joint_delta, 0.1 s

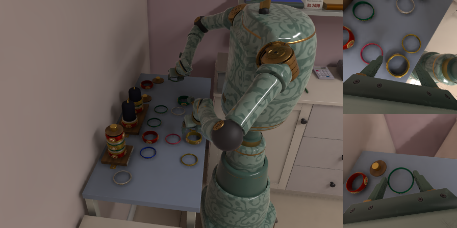R joints 54 60 -96 118 78 -136 19, 327 -417 57, 14 -72 -68, -98 -19 0, 70. L joints 66 46 -107 128 60 -54 -154, 284 71 58, 8 -49 -87, -99 -15 0, 89. Torso joints 446. Base. Camera 452 1112 896, -5 -81 -58, -100 7 0

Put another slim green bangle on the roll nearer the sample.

R541451508523592397542490
